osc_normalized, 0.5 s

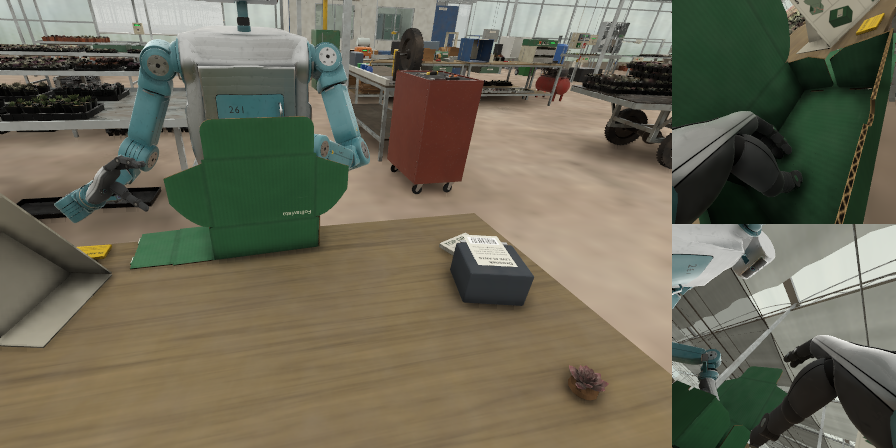R 380 -283 936, 46 88 -13, 5 12 99, 96, tips 15 -12 123, 21 104 125, 4 107 125. L 489 48 837, -6 -13 -99, -87 49 -1, 29, tips 16 -25 123, 21 -67 124, 4 -71 123. Base. Camera 1249 -22 1287, -84 23 -49, 24 97 3

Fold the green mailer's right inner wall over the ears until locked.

[0.143, 0.055, -0.370, -0.002, 0.001, -0.278, -1.00, 0.000, 0.000, 0.000, 0.000, 0.000, 0.000, 0.000, 0.000, 0.000, 0.000, 0.000, 0.000, 0.000, 0.000, 0.000, 0.35, -0.007, 0.036, 0.009, 0.000, -0.020, 0.008, 0.001, -0.006, 0.006, 0.000, 0.000, 0.000]
